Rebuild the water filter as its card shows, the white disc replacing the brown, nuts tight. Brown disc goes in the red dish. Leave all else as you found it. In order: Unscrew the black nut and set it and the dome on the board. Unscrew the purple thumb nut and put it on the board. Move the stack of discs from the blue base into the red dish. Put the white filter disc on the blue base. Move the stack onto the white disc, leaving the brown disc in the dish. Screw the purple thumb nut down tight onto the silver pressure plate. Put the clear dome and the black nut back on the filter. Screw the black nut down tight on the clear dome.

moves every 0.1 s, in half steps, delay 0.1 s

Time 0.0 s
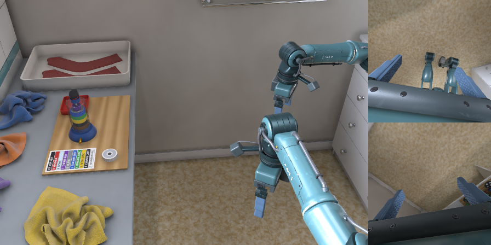C538 R569694504500600499453500412110e640652521 L537683406500600501548500588110e555642334

hold
R500496500 L500496500
R500484500e500484500 L500484500e500484500
R500468500e500468500 L500468500e500468500
R500456500e500458500 L500456500e500458500
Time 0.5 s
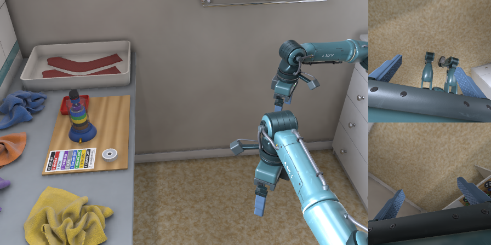C538 R569692504500600499453500412110e640651521 L537680406500600501548500588110e556641334

R500448500e499454498 L500448500e501456502
R500450500e499454498 L500450500e501454502
R500454500e500456500 L500454500e500456500
R500458500e500456500 L500458500e500456500
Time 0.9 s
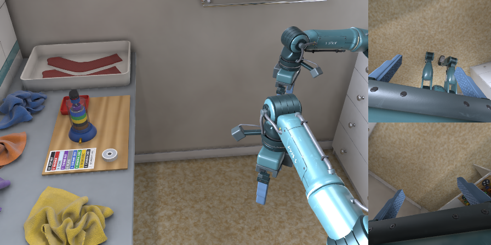C538 R569681504500600499453500412110e640642521 L537670406500600501548500588110e556631335

R500456500e500456500 L500456500e500456500
R500458500e500456500 L500458500e500456500
R500460500e500458500 L500458500e500458500
R500460500e500460500 L500460500e500460500
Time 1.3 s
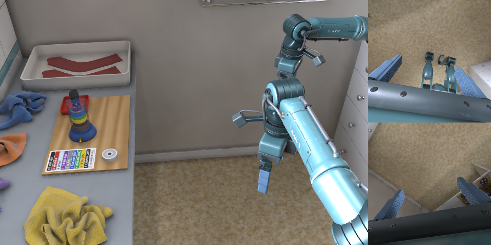C538 R569672504500600499453500412110e640632521 L537661406500600501548500588110e556622335

R500466500e501462502 L500466500e499462498
R500478500e501470504 L500480500e498468497
L500494500
hold
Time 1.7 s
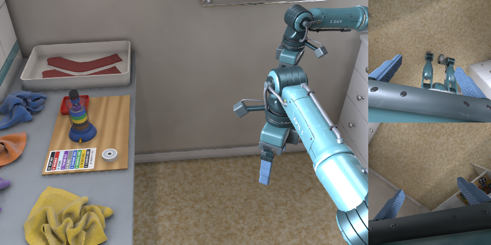C538 R569666504501600499453500412110e640625521 L537655406500600501547500588110e555614334

hold
hold
hold
hold
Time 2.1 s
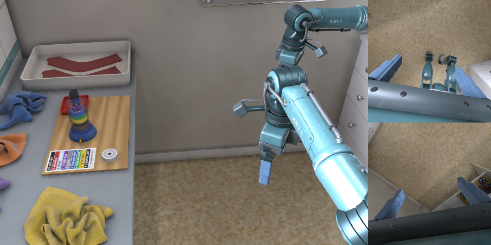C538 R569666504500600499453500412110e640624522 L537655406500600501547500588110e555614334

B503498501
B506495503
B510492505
B514490507
B517487508
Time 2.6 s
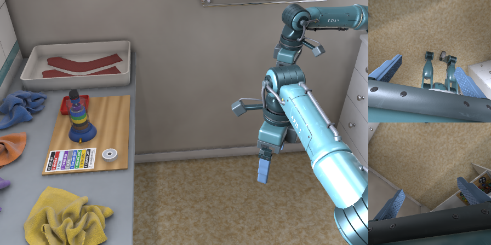C538 R567666506500600499453500412110e638624524 L536655408499600501547500588110e555613336

B520484510
B524482512
B527480513
B530477514
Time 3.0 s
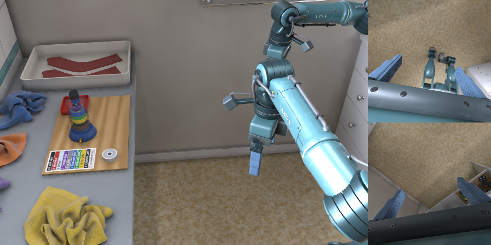C538 R560666513500600499456500410110e630624533 L532655414499600501544500590110e552613343

B533475516
B536473518
B538472519
B540470519
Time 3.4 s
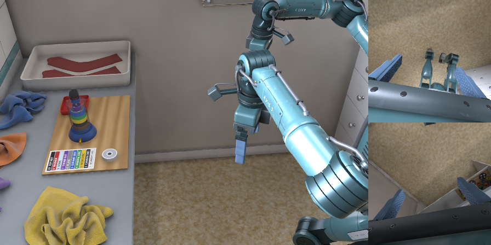C538 R547666524500600499460500408110e617624548 L524655424499600501540500592110e548613354

B543468520
B545466522
B547465523
B549464524
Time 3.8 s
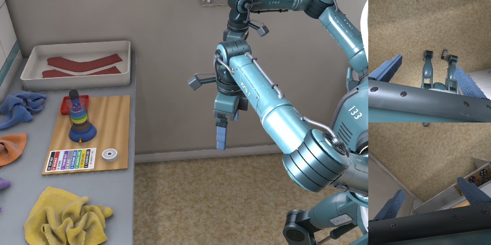C538 R531666538501600499466500406110e598624566 L513655437499600501534500594110e541613368

B551463524
B551462525
B552461525
B553461526
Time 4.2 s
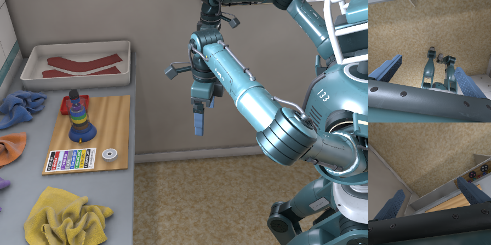C538 R510666552501600500473500404110e575624585 L500655450499600501528500596110e533613384

B554461526
B554460526
B554460526
R502500499 B554460526
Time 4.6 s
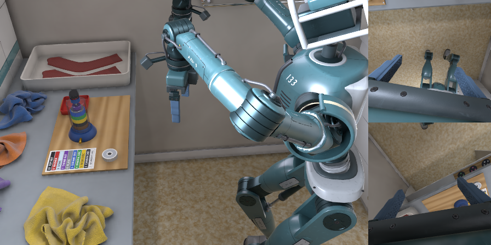C538 R486666567501600500480500402110e549624604 L484655464499600500520500598110e522613400

B553461525
B552462525
B551462525
B550463524
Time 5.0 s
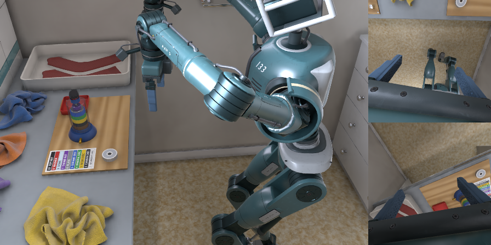C538 R462666579501600500488500401110e522624621 L467655477499600500513500599110e510613416

B548464523
B547466523
B545467522
B543468521
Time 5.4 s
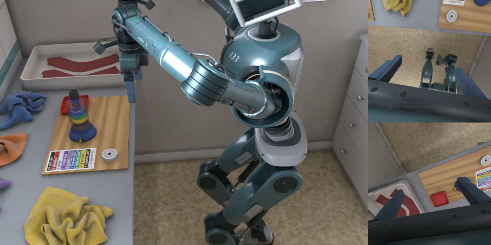C538 R439666588501600500495500400110e496624635 L452655487499600500506500600110e498613429

B540469520
B538471519
B535473517
B533476516
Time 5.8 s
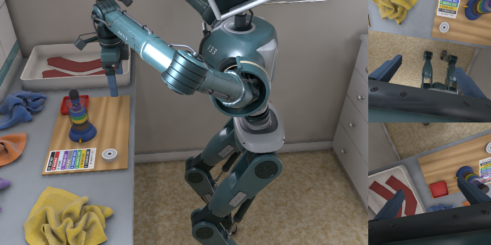C538 R419666595501600500501500400110e473624645 L438655494499600500500500600110e488613440

B530478514
B527480513
B523482511
B520485510
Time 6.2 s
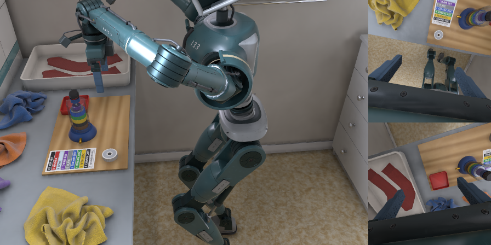C538 R403666599501600500505500400110e455624651 L427655500499600500495500600110e479613447

B516487508
B513490507
B510493505
B507495503
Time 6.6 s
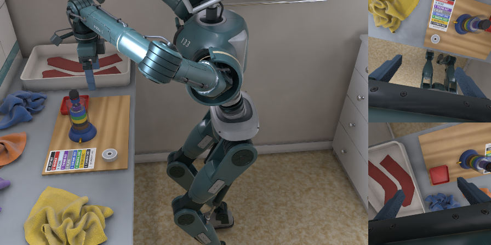C538 R395666602501600500507500400110e445624655 L421655502499600500493500600110e475613451

hold
hold
hold
hold
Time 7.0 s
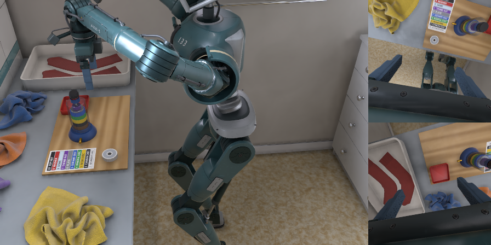C538 R393666602501600500508500400110e443624656 L419655503499600500492500600110e473613452

hold
hold
hold
R499514492501512492482 L495506506500516500460
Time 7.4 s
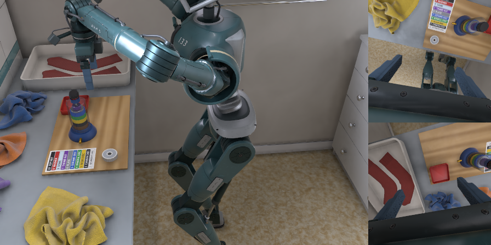C538 R393666602501600500508500400110e443624656 L419655503499600500492500600110e473613452

R499534484500524482500 L489512515500534500460
R498556472497540468500 L480520524500556500460
R497572464494552458500 L475526532500576500461e463512519
R496580456490560455500 L471530539500590500500e458514524
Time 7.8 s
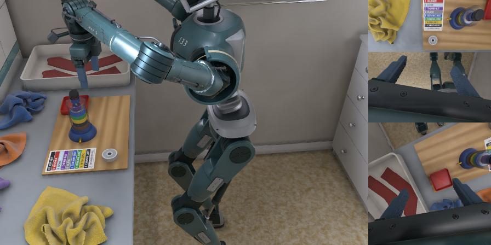C538 R393674598517598497486499401092e439627651 L416658507499600500523500597087e470615454

R494582450484562455500 L469532543500596500500e456518526
R492580449478562458500 L469532543500598500500e454524526
R491578447472562458500 L469532543500598500500e454526528
R491574441469564462500 L469532543502600500500e456526530
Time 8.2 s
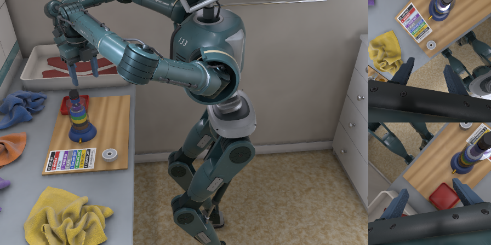C538 R391691587542586472444500417092e431640645 L410665515500600500580500560062e460619459

R489570437465564467500 L469532543502598500500e459524532
R488562431459562471500 L469532543500598500500e461526533
R490558427456562476500 L469534543500598500500e461528535
R491550422454562482500 L469534543500600500500e463528537
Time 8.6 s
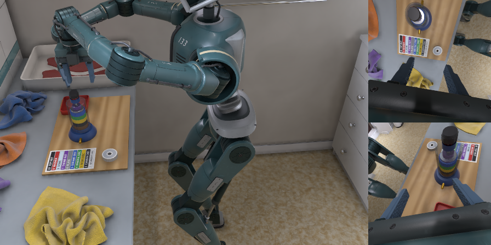C538 R389706573538563432413500451092e430656648 L403671524500600500600500492062e451624466

R492540424457558488500 L469532543500600502500e465528537
R493528438465546493500 L469532543502600502500e467528539
R496518456476534498500 L469532541502598500500e469528541
R498508476486518501500 L469532541500598500500e472528545
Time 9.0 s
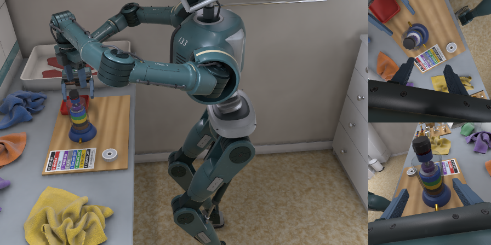C538 R387714559512538408401501487092e434671656 L397678534500600500569500428062e444630474

L469532543500598502500e474528544
L469532541502594502500e477528542
L473528536502586500500e481524540
R500500500500500500500 L480522528500566500500
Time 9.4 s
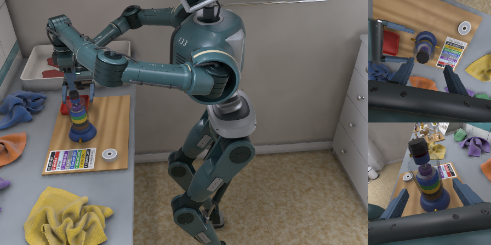C538 R387714557507534406400500492092e436674657 L390685542500600500507500400062e438636483

L486514519500546502500
L493508509500524502500
hold
hold
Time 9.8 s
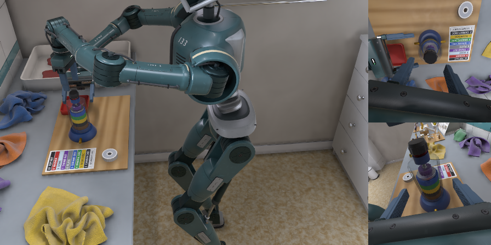C538 R387714557507534406400500492092e436674657 L388688546500600500478500402062e436640489

R503506484 L500510500
R505512467 L500522498
R508520451 L502538496
R507522443 L502542496
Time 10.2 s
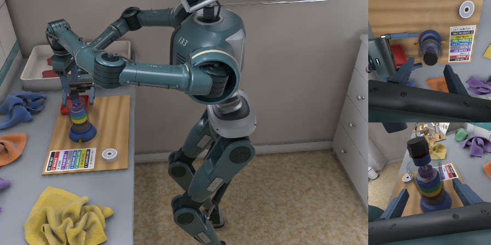C538 R388716553507534406400500492092e435675655 L388691546500600500478500402062e436641488

R508522449 L502538498
R507516461500500500492 L502528498500500500492
R502508478 L500514498
R501504490500500500492 L500506500
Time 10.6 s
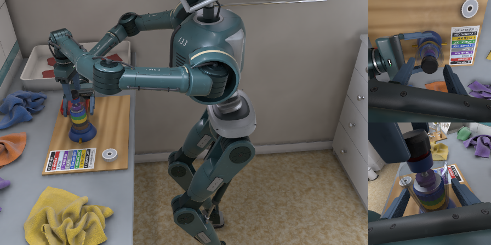C538 R389720543508534406400500492084e432678648 L388698545500600500478500402055e435645487

L500502502500500500492
R500500500500500500492
L500500500500500500492
R502500500500500500492 L500500500500492500500
